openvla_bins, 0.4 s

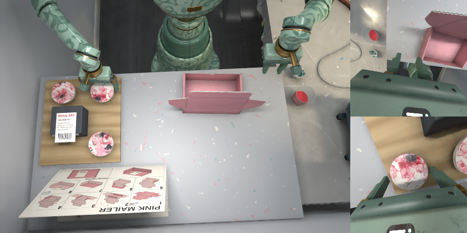R -297 -114 1105, 0 45 89, -100 -3 2, 110. L 340 -163 950, 1 38 93, -100 -2 2, 40. Base. Camera 1086, -1 -25 -97

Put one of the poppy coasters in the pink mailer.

128 128 129 128 128 128 134 128 128 128 128 128 128 93 128 128 128
